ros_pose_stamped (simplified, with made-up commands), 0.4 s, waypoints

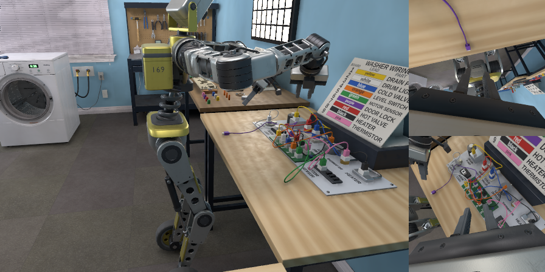R 414 -321 269, 25 52 -81, 90 -44 0, 28. L 316 -21 161, -67 -1 -75, -33 -89 31, 28. Base. Camera -142 -1190 515, 21 90 -39, 97 -22 0
right_pose: {position: {x: 0.4138, y: -0.3209, z: 0.2686}, orientation: {x: -0.806, y: -0.506, z: -0.260, w: 0.162}}
right_gripper: {position: 0.0280}
left_pose: {position: {x: 0.3158, y: -0.0210, z: 0.1606}, orientation: {x: 0.910, y: -0.214, z: -0.345, w: 0.087}}
left_gripper: {position: 0.0280}
base: {forward: 0.0000, left: 0.0000, turn_left: 0.000}

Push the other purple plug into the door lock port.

right_pose: {position: {x: 0.4138, y: -0.3210, z: 0.2691}, orientation: {x: -0.806, y: -0.506, z: -0.260, w: 0.162}}
left_pose: {position: {x: 0.2714, y: 0.0005, z: 0.0920}, orientation: {x: 0.887, y: -0.050, z: -0.459, w: -0.016}}
